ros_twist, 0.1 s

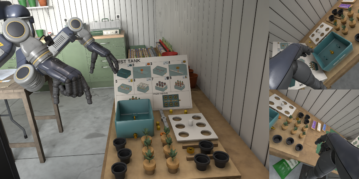R 511 -197 301, 0 0 -100, 100 4 0, 63, tips 15 -7 124, 15 99 125, 6 44 75, -10 40 67, -22 39 60. L 480 183 278, 0 0 -100, -100 0 0, 96, tips 15 12 123, 21 -106 124, 4 -106 125, -13 -107 122, -28 -104 102. Base. Camera 820 -747 560, -19 91 -37, 98 18 -6

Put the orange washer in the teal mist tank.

right_twist: {linear: {x: 0.059, y: 0.009, z: -0.057}, angular: {x: -0.03, y: -0.02, z: 0.64}}
right_gripper: {position: 0.044}
right_thumb: {thumb_x: 0.001, thumb_y: 0.031, thumb_z: -0.035}
right_index: {index_x: 0.000, index_y: -0.052, index_z: -0.055}
right_middle: {middle_x: 0.000, middle_y: 0.000, middle_z: 0.000}
right_ring: {ring_x: 0.000, ring_y: 0.000, ring_z: 0.000}
right_little: {little_x: 0.000, little_y: 0.000, little_z: 0.000}
left_twist: {linear: {x: 0.000, y: 0.000, z: 0.000}, angular: {x: 0.00, y: 0.00, z: 0.00}}
left_gripper: {position: 0.096}
left_thumb: {thumb_x: 0.000, thumb_y: 0.000, thumb_z: 0.000}
left_index: {index_x: 0.000, index_y: 0.000, index_z: 0.000}
left_middle: {middle_x: 0.000, middle_y: 0.000, middle_z: 0.000}
left_ring: {ring_x: 0.000, ring_y: 0.000, ring_z: 0.000}
left_little: {little_x: 0.000, little_y: 0.000, little_z: 0.000}
cmd_vel: {linear: {x: 0.000, y: 0.000}, angular: {z: 0.00}}
